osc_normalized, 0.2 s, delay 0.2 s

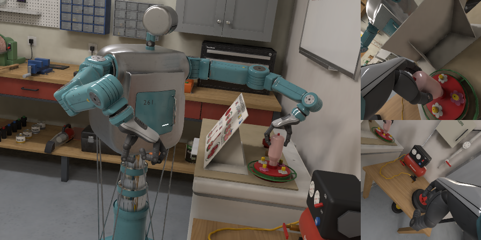R 602 -379 260, 0 0 -100, 61 79 0, 26, tips 16 18 107, 16 75 108, 6 44 74. L 475 399 157, -1 1 -100, 68 74 0, 53, tips 15 -13 124, 24 -81 125, 6 -81 126. Base. Camera 1360 -918 682, -72 62 -29, 62 77 10

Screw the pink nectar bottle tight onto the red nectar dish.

[0.000, 0.000, 0.000, 0.000, 0.000, 0.000, 0.46, 0.000, 0.000, 0.000, 0.000, 0.000, 0.000, 0.000, 0.000, 0.000, -0.002, -0.002, 0.007, 0.003, -0.001, 0.654, -0.34, 0.000, 0.000, 0.000, 0.000, 0.000, 0.000, 0.000, 0.000, 0.000, 0.000, 0.000, 0.000]
